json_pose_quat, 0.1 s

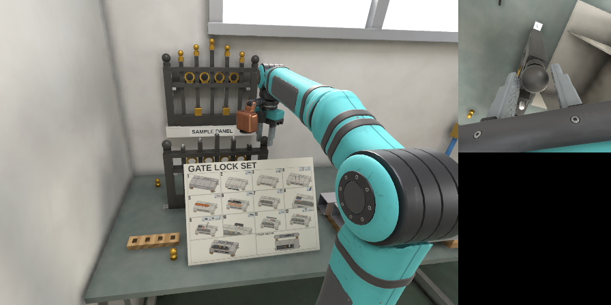R 563 -175 278, 0 0 -100, -97 -23 0, 42. Base. Camera -70 323 615, 78 -44 -44, -47 -88 3
{"arm": {"position": [0.563, -0.175, 0.278], "rotation": [0.002, -0.785, 0.620, 0.001], "gripper": 0.042}, "base": [0.000, 0.000, 0.000]}

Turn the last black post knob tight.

{"arm": {"rotation": [0.002, -0.938, 0.347, 0.002]}}
